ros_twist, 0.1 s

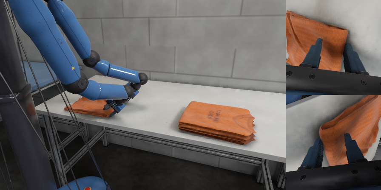R 283 175 33, -46 53 -71, -62 39 69, 46. L 383 345 33, -53 45 -72, 62 -38 -69, 46. Base. Camera 311 -930 599, 15 91 -40, 98 -18 -3

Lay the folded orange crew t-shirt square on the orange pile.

right_twist: {linear: {x: -0.002, y: 0.001, z: 0.005}, angular: {x: 0.00, y: 0.00, z: 0.00}}
right_gripper: {position: 0.046}
left_twist: {linear: {x: 0.000, y: 0.000, z: 0.000}, angular: {x: 0.00, y: 0.00, z: 0.00}}
left_gripper: {position: 0.046}
cmd_vel: {linear: {x: 0.000, y: 0.000}, angular: {z: 0.00}}
